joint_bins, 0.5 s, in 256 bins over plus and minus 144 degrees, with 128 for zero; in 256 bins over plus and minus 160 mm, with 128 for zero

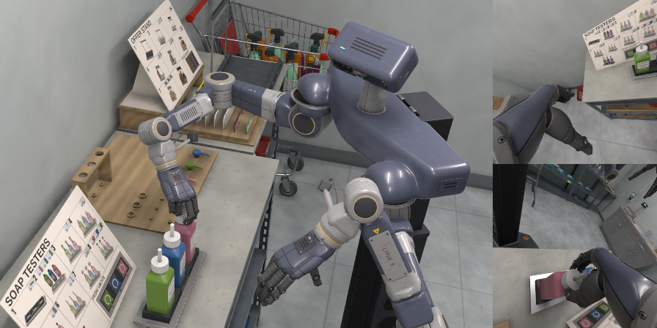R joints 45 85 -88 83 120 -82 -76, 452 -140 185, 0 -1 -100, -36 93 -1, 35, tips 14 21 124, 24 71 125, 6 71 125, -10 40 63, -21 39 57. L joints 80 80 -31 117 87 -115 26, 349 351 381, 0 0 -100, -100 0 0, 96, tips 15 12 123, 21 -106 124, 4 -106 125, -13 -107 122, -28 -104 102. Torso joints 641. Base. Camera 745 1159 1286, -27 -77 -57, -95 29 6

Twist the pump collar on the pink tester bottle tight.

139 139 118 149 111 161 182 54 128 128 128 128 128 128 128 128 128 128 128 125 128 128 125 128 128 128 128 128 128 128 255 128 128 128 128 128 128 128 128 128 128 128 128 128 128 128 127 128 128 128
